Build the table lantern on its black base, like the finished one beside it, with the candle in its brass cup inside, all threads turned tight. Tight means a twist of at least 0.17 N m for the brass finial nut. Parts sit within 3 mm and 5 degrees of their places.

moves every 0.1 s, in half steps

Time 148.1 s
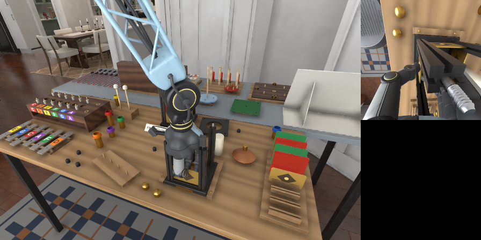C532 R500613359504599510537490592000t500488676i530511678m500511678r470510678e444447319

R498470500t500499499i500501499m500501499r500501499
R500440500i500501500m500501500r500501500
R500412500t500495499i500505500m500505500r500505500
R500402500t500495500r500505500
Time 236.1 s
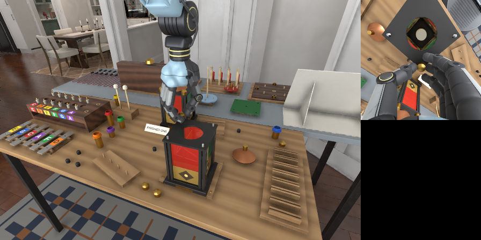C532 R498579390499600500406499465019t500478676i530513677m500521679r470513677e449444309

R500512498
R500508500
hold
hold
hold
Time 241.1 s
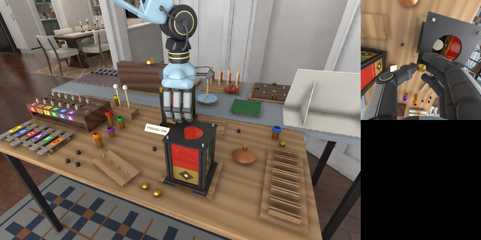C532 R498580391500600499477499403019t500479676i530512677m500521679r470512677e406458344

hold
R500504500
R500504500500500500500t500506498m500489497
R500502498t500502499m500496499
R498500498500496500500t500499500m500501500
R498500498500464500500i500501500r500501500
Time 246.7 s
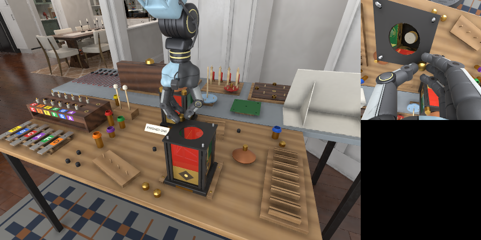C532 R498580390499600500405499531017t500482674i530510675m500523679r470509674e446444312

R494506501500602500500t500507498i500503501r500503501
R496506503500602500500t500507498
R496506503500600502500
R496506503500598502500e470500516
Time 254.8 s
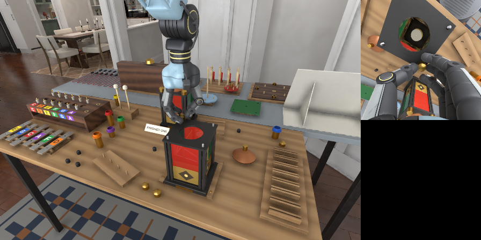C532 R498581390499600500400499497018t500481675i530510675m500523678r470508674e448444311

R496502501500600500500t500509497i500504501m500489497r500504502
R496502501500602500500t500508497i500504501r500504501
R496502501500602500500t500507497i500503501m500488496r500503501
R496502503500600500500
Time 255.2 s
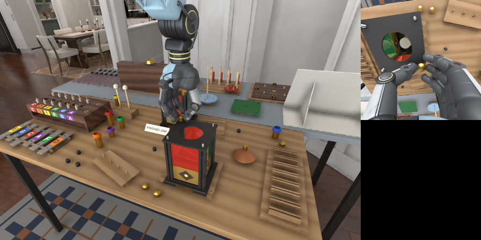C532 R498581390499600501421499561019t500479675i530514676m500522678r470512676e444444313

R496502503500600500500t500508497
R498502502500600500500t500510496r500499500
R498502502502598500500t500512496i500499500
R498502502502598500500m500488497
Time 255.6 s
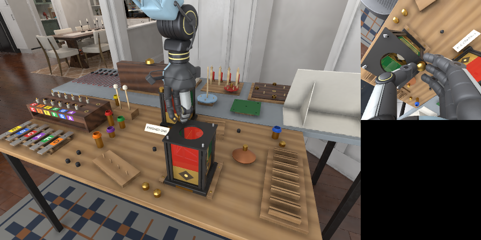C532 R498581390500600501477499597019t500479675i530514676m500522678r470512676e439444316

R498502502500598500500
R501502504500596500500t500511496m500488496
R501504504500596500500t500510496e467504521
R500504502502600500500t500509497i500501500m500489496r500501500
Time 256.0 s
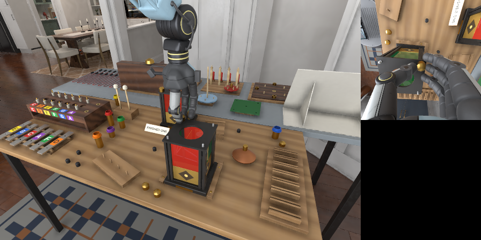C532 R497580390501600501534499594019t500479675i530513676m500521679r470512676e434444319

R501504504500602500500
R500502502500600500500m500490497
R500504502500600500500t500509497
R500504502500600498500
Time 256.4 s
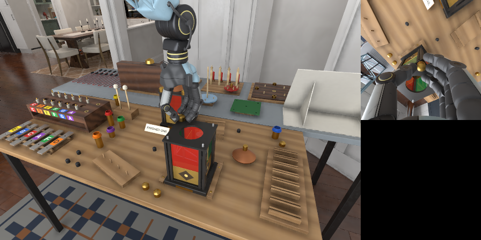C532 R497580390501600500590499543019t500479675i530514676m500521679r470513676e428446324

R502504502500602500500
R502504502500600500500
R502504502500600500500
R502504502500600498500
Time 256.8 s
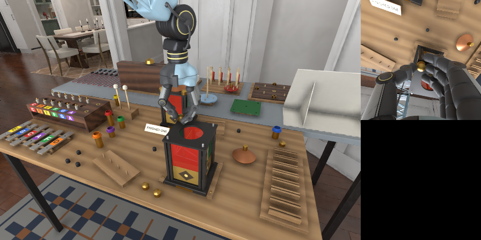C532 R497581390501600499597499476019t500479675i530514676m500521679r470513676e423448329

R502504500500602498500e460516532
R502504500500604500500
R502504500500604500500
R502504500500604500500
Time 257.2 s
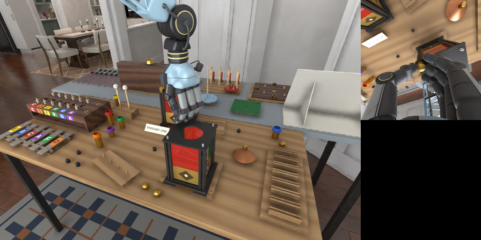C532 R497580390501600499558498418019t500479675i530514676m500522679r470513676e416451335

R502504500500604500500
R502504500500604500500
R502504498500604500500m500488496
R500504498500588500500
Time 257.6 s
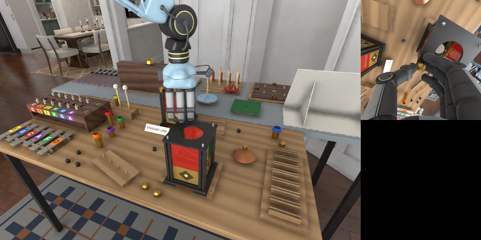C532 R498580390500600499499499400019t500479675i530514676m500522679r470513676e409456341

R500504498498550500500e477518521
hold
hold
R500504498
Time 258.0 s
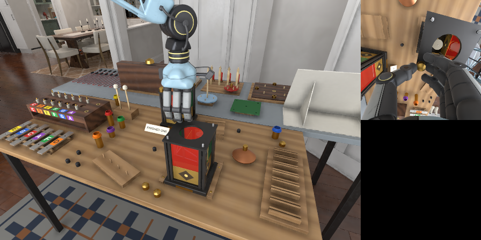C532 R498580390500600498476498403019t500479675i530514676m500521679r470513676e406458344

Rt500507498m500491497
R500502498t500503499m500496499
R500500498500494500500t500499500m500501500
R500502498500462500500i500501500r500501500
R500502500500424500500t500499500i500502500m500501500r500502500
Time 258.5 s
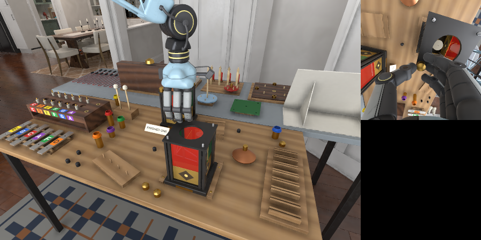C532 R497580390500600498485498401022t500477676i530514676m500523679r470513676e407458343

R502502500500400500500i500502500m500501500
R500502500500394500500t500498500i500503500m500503500r500503500
R500502498500394500500t500496499i500504500m500504499r500504500
R498500498500394500500t500496499m500502499
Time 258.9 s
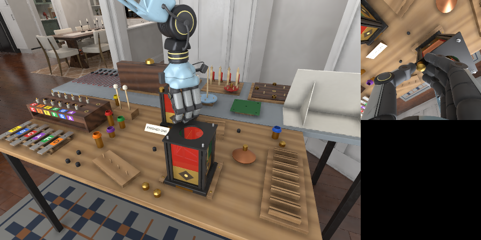C532 R498581390501600498553498415027t500475676i530517676m500525679r470516676e414452336

R500500500500396500500t500498500i500504501m500501500r500505501
R500502500500398500500i500504501m500499500r500506501
R500502500500400500500i500504502r500506502
R500502500500400500500i500504501
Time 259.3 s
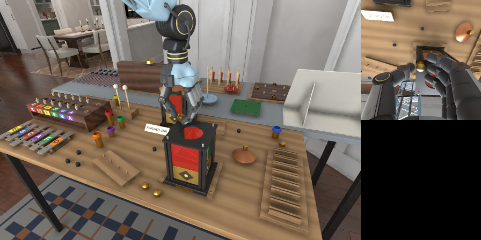C532 R498581390502600499596498471029t500473675i530522677m500526678r470522677e421448330

R500500500502400500500
R500502500500402502500r500501500e525488474
R500502498500402502500r500501500
R500502500500402500500
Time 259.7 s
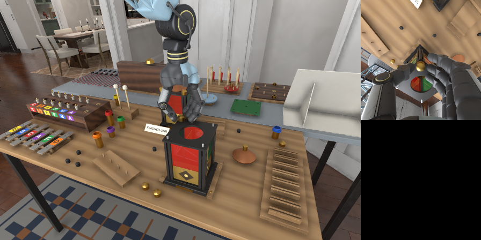C532 R498580390502600500595498530029t500473676i530525678m500526678r470524678e427446325

R500502500500402500500
R500502498500402500500
R500502500500402500500
R500502500500402500500
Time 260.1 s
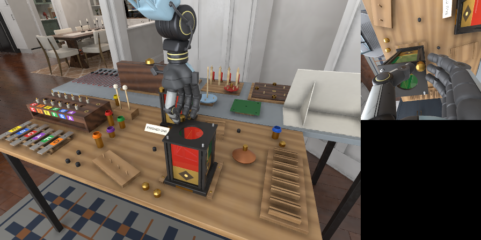C532 R498581390501600501547498588029t500473676i530525678m500526678r470525678e433445320

R500502500500402500500
R500504500500404500500
R502502500500404500500
R500502500500402500500
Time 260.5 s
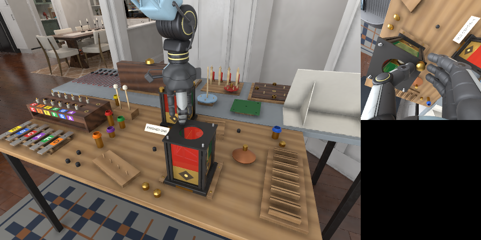C532 R498581390500600501482499598029t500473676i530525678m500526678r470525678e438444317

R500502500500402500500
R500502500500402500500
R500502500500402500500
R500502500498402500500
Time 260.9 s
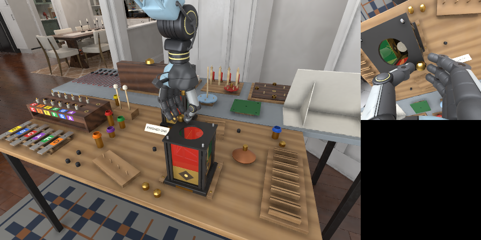C532 R498581390499600501424499565029t500473676i530525678m500526678r470525678e443444313

R500502500498402500500
R500502500500404500500e516500488
R500502500500404500500
R500502500500402500500
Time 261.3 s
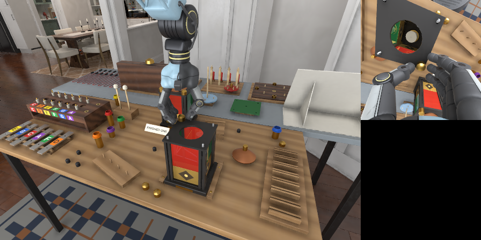C532 R498581390499600500401499512029t500473676i530525678m500526678r470525678e447444311

R500502500500416500500
R502504500500452500500
R500502500500484500500
hold
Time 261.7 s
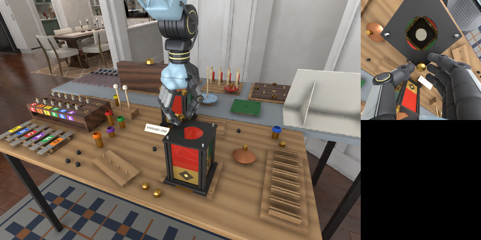C532 R498581390499600499406499465029t500473676i530525678m500526678r470525678e450445310

hold
Rm500498500r500499500
R500502500500500500500t500504500i500497500m500495500r500496500
Ri500496500m500495500r500495500
Rt500504500m500495500r500495500
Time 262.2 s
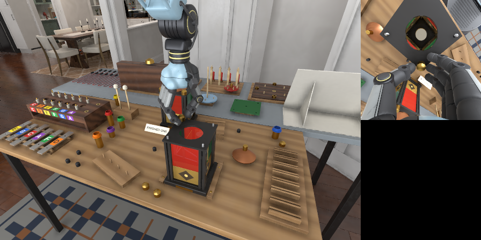C532 R498581390499600499406499465025t500475676i530523678m500523678r470523678e450445310

Rt500504500i500496500m500500499
Rt500502499i500500501m500497499r500499500
Rt500512495i500495498m500491497r500494498
Rt500522490i500490496m500485495r500489496
Rt500523490i500489496m500484495r500489496
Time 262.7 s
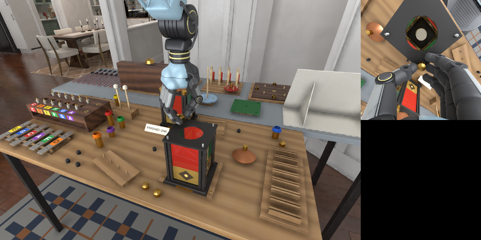C532 R498581390499600499406499465019t500480674i530516676m500522678r470514676e450445310

R498502498500510500500m500483494r500492497
R495502497500526500500t500518492m500482494r500497499
R493504497500552500500t500515494m500482494
R494504499500578502500t500513495i500502501m500484495r500502501
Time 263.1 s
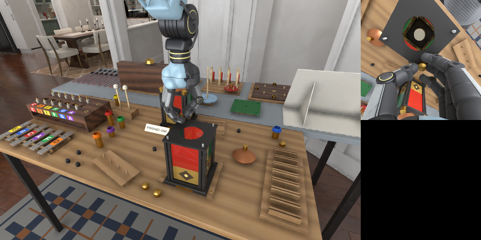C532 R498580390499600500402499482017t500482674i530509674m500523679r470507674e449444310

R494504499500596502500t500511496r500503501
R496504499500602502500t500510497i500503502m500485496r500503502
R494506501500602500500t500509497i500503501m500486495r500503501
R496506501500600500500t500508498i500503501m500487496r500503501
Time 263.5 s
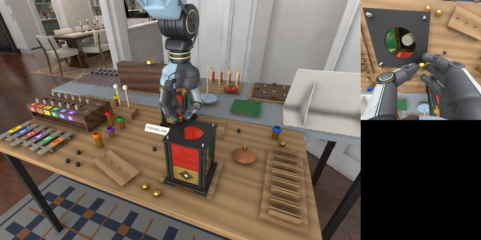C532 R498580390499600501412499547018t500481674i530512675m500522679r470510675e445444312

R496506503500600500500t500507498i500503501m500489497
R496506503500602502500t500506498m500488496r500502501
R496506503500602502500m500489496e468500519
R498506502500600502500t500506498
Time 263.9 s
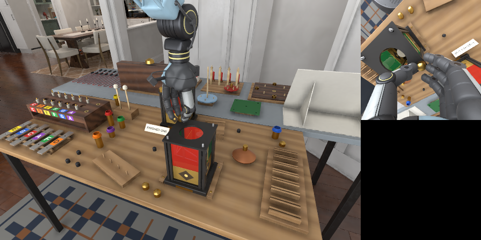C532 R498580390500600501454499589018t500480675i530514676m500522679r470512676e440444316

R498506502500600500500i500501500
R498506502500602500500
R498506502502602500500
R498506502502600500500t500508498
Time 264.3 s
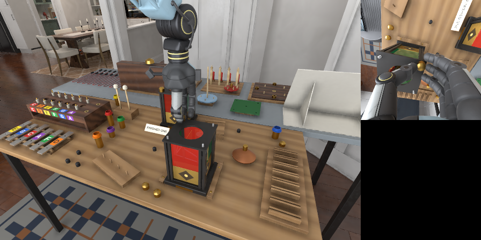C532 R497580390501600501529499596018t500480675i530515676m500522679r470513676e434444319

R500506502500600500500t500509497i500499500m500489496
R500508502500602500500
R500508502500602500500
R500506502502602500500
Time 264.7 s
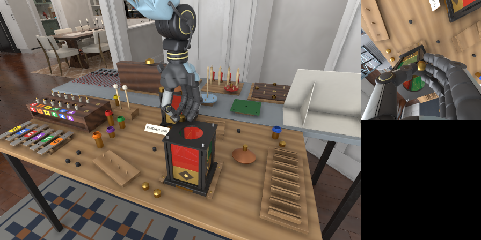C532 R497580390501600500583499555018t500480675i530515676m500522679r470513676e429445323

R500508502500600500500e465510527
R500508502500600498500
R502508502500600498500
R502506500500602500500
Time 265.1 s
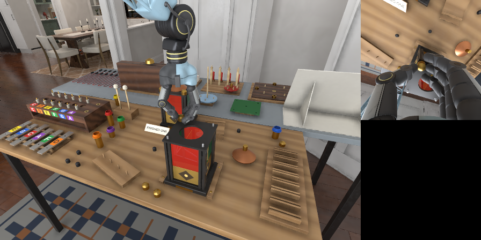C532 R497580390502600500599498490018t500480675i530514676m500522679r470513676e422447328

R502508500500602500500
R502508500500604500500
R502506500500606498500
R502508500498606500500
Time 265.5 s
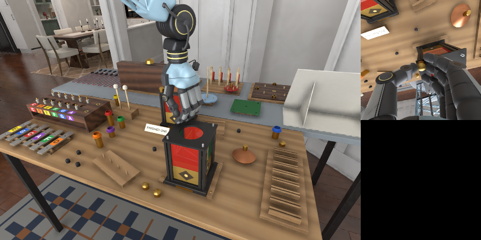C532 R497580390501600499569499428018t500480675i530514676m500522679r470513676e416450334

R502508500498604500500e459528540
R502508498500604500500
R502508498500606500500m500488496r500499500
R502508498498598500500
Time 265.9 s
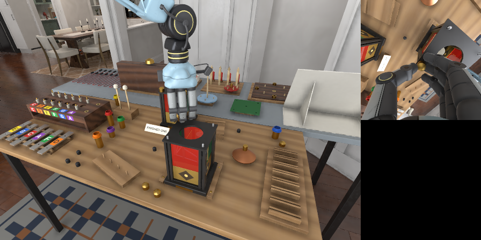C532 R497580391501600499514499401018t500480675i530514676m500522679r470513676e409456341

R502508498498562500500
hold
hold
hold
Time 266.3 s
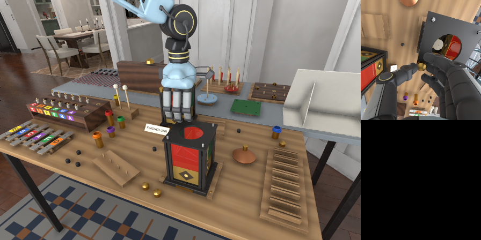C532 R498580391500600499478499403018t500480675i530514676m500522678r470512676e407458344

R500506498t500505499m500491498
R500504498498494500500t500502500m500497500
R500504498498460500500t500499500m500501500
R500506498500422500500i500501500r500501500
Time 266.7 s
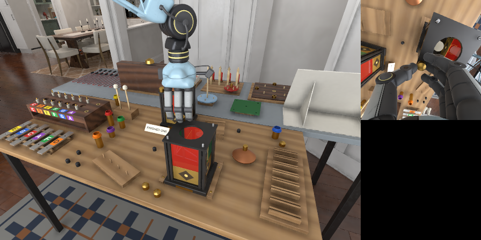C532 R497580391500600498494498400021t500479675i530514676m500524679r470512676e407457343

R499506496500398500500i500502500m500501499r500502500
R499504496500394500500t500499499
R498502498500394500500t500498499i500504500m500503500r500504500
R500500498500396500500t500497499i500504500r500504500
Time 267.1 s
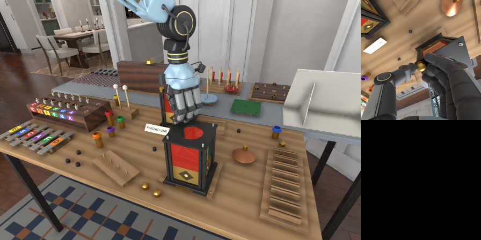C532 R497581390501600498555498416024t500477675i530517676m500524678r470514676e415452336

R500500500500398500500t500497500m500502500
R500502500500398500500t500498500
R500502500500398500500t500499501i500503501r500506501e528484472
R502502500500398500500i500504501m500499500r500507501
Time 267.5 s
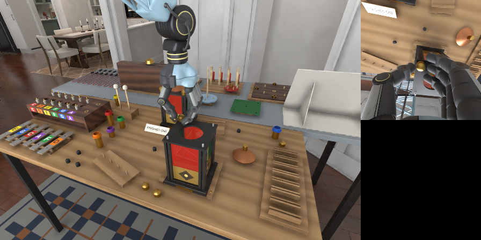C532 R497581390502600499598498481029t500474675i530521677m500526678r470520677e421448330

R500502500500400500500t500499501i500504501r500506501
R500502500500402500500i500503501
R500502498500402500500r500502501
R500500500500402500500
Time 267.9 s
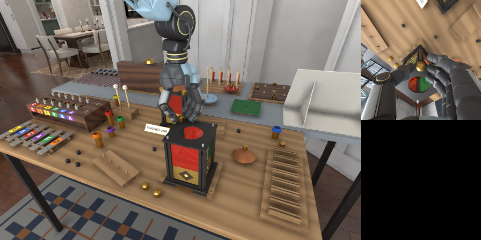C532 R497581390502600500588498548029t500473676i530524678m500525678r470524678e427446325

R500502500500402500500
R500502500500404502500i500501500
R500502498500402502500
R500502500500402500500
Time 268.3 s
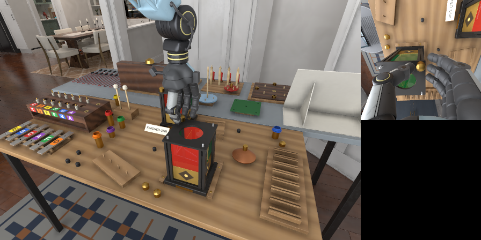C532 R497581390501600501538499592029t500473676i530525678m500525678r470525678e433445320

R500502500500402500500
R500502500500404500500
R502502500500402500500
R502502498500402500500
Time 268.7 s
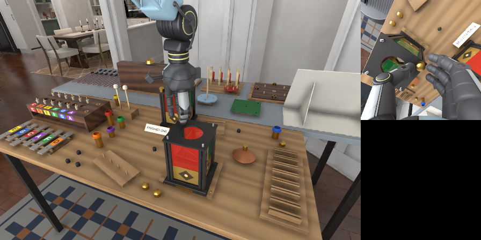C532 R498581390500600501472499596029t500473676i530525678m500525678r470525678e438444316

R500502500500402500500
R500502500500404500500e516498488
R500502500500402500500
R498504500500402500500
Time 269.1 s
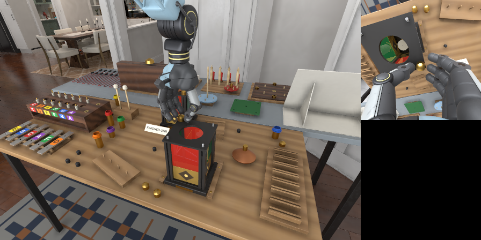C532 R497581390499600501418499557029t500473676i530525678m500525678r470525678e443444314

R500504500500402500500
R502502500500402500500
R500502500500402500500
R500502500500402500500
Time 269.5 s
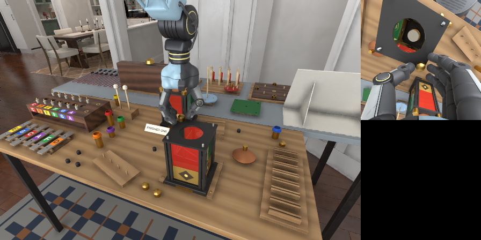C532 R497581390499600500400499501029t500473676i530525678m500525678r470525678e448444311

R500502500500420500500
R500502500500456500500
R500502500
hold
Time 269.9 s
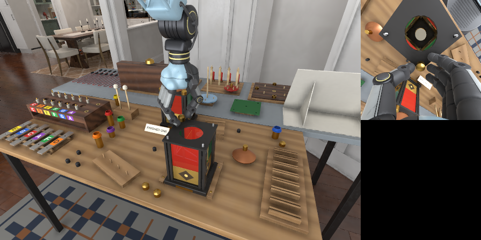C532 R497581390499600499406499465029t500473676i530525678m500525678r470525678e451445310

hold
Rt500503500i500497500m500496500r500497500
Rt500504500i500495500m500494500r500495500
Rt500504500m500494500r500495500
Rt500504500i500495500r500496500
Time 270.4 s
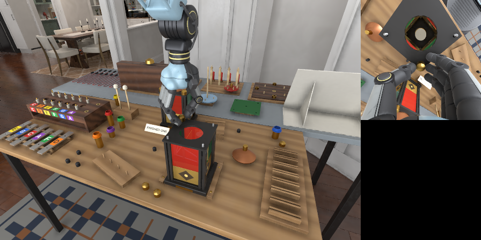C532 R497581390499600500406499465022t500476676i530521678m500521679r470521678e451445310

Rt500508497i500497499m500495498r500496499
Rt500518493i500492497m500489496r500492497
R500502500500506500500t500524489i500490496m500486494r500489495
R500502500500518500500t500521491i500493497r500493497
